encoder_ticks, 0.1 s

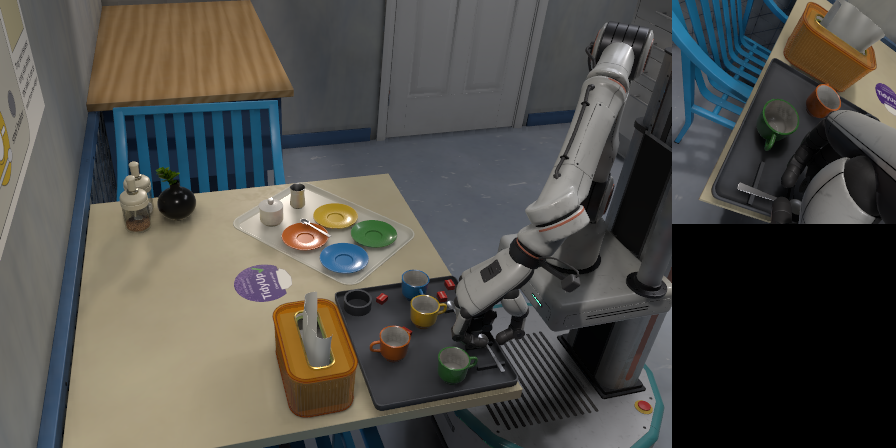R joints -47 2 119 -42 58 59, 425 317 783, -23 5 -97, 95 -20 -23, 4, tips 24 48 155, 25 86 157, 9 62 105, -14 57 94, -31 55 84. Torso joints 299. Base. Camera 951 1082 1655, -22 -79 -57, -97 25 3
1517,2067,3397,1572,2708,2714,4,24,48,155,25,86,157,9,62,105,-14,57,94,-31,55,84,299,0,0,2048

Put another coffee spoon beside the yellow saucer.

1516,2070,3401,1567,2703,2726,4,24,48,155,25,85,156,9,62,105,-14,57,93,-30,55,84,299,0,0,2048
